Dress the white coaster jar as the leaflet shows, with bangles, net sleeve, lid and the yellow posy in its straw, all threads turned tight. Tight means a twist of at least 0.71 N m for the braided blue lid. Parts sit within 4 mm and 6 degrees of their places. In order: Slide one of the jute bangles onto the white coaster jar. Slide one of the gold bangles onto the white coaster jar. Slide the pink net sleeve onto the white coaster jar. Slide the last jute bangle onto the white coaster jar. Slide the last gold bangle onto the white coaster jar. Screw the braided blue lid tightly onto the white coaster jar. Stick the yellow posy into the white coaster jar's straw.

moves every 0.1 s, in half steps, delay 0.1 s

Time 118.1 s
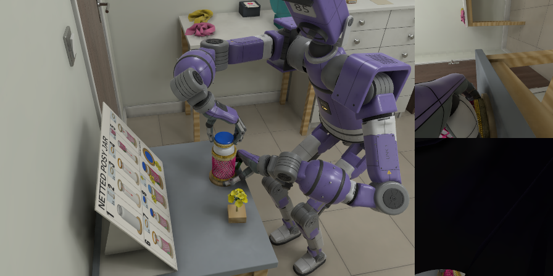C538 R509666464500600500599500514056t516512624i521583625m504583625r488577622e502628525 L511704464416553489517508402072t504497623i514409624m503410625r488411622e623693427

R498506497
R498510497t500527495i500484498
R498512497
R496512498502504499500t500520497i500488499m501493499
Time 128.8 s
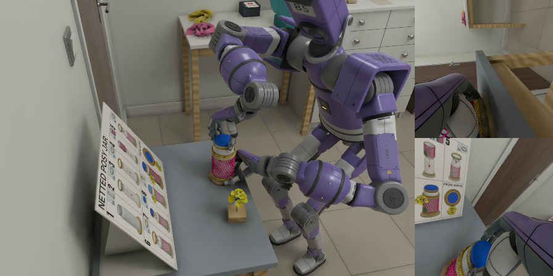C538 R509669463497600499427499569054t520514624i522583626m504585625r487577622e512611517 L511704464416553491515508402071t503495623i514409624m503410625r488411622e623692426

R499502498500490500500t491497499i501502500m501501500 Lt512496501i507504501m501504500
R497500500500492497500t492497499i500502500m501502500r501502500 L496534495i507504502
Rt496498499i500502500m500502500r501503500 L496520495t511497502
R496498498t498494500i500505500m500506500r500508500 L498506497t508498501i503503501m501503500
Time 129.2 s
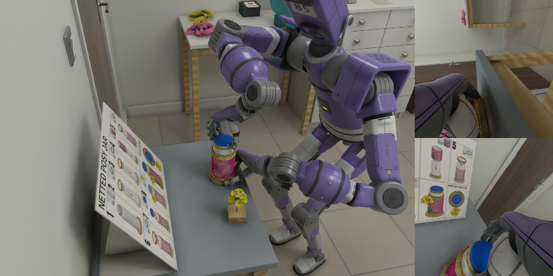C538 R509669463497600499424499564061t511510624i523585626m505587626r487579622e511611518 L511704464416554491516508402071t505495623i514409624m503409625r488410622e623692426

R496500498500500500500t501487500i499509500m499509500r500514500 L498492497t502499500i501501500m500501500
R499500498t503490501i499506500m499506500 L499482496t498501499i498499499m499499500r500499500
Rt503496501i499502500m499501500 L498482497i498498499m499498500r500498500
Rt502501500m500498500 L502488499t497502500i498497500m500497500r500497500
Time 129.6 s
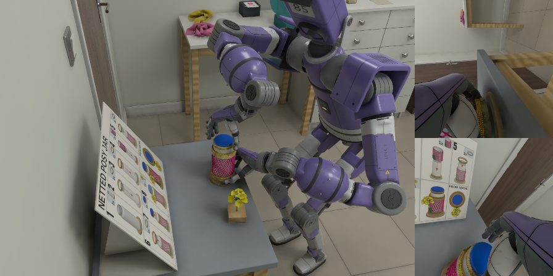C538 R508668462497600499424499564080t513499624i522593626m504594626r487592622e511610518 L511701463418556489517506402073t505496623i514408624m502408625r488410622e621691425

L514492502t498503500i499497500m500497500r500497500
Rt501501500 L528486503t501506500i500494500m501495500r500494500
L546476507t506508501i502494501m501494500r500493500
L560466509t508507501i504496501m502496500
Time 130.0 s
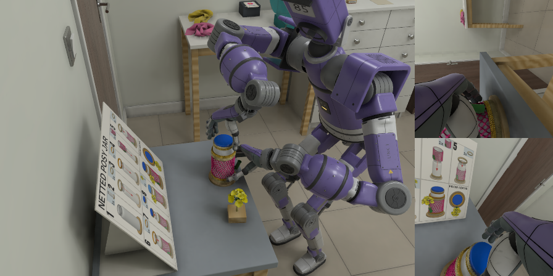C538 R508668462497600499424499564077t514501624i522592626m504593626r487593622e511610518 L517698464418556489517505402085t506502623i515402624m502402625r488403622e626689423

L566462509t508503501i504499501e556472487
L563462509i504501501e554470488
L548472506t503500501
L524486501i502500500
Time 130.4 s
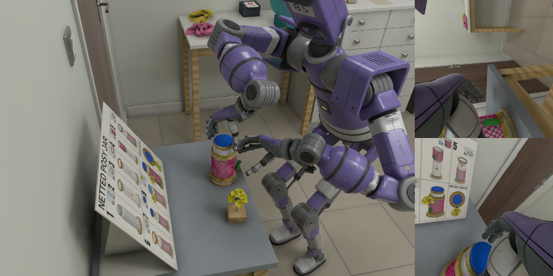C538 R509668462497600499424499564077t515501625i522592626m504593626r487593622e511610518 L529690466418556489517505402090t514506624i520401625m504401625r488401622e636683421

Lt501500500i501500500
Li501500500
Lt501500500
hold
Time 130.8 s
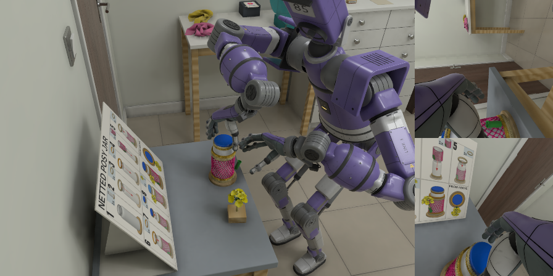C538 R508668462497600499424499564077t515501625i522592626m504593626r487593622e511610518 L530690466418556489517505402090t515506625i521401625m504401625r488401622e637682420

hold
hold
R501500502
R504500502
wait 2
R500500500
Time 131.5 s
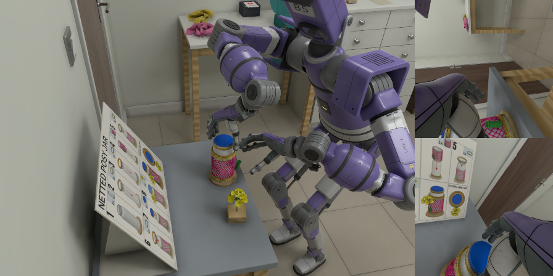C538 R509668463497600499424499564077t515501625i522592626m504593626r487593622e511610518 L530690466418556489517505402090t515506625i521401625m504401625r488401622e637682420

hold
R500496500 L500498500e501492494
R500486500e496502501 L500486500e500470484
R500470500e498490501 L500470500e498444478
R500458500e502470503 L500458500e498432478
R500446500e507456502 L500448500e497428480
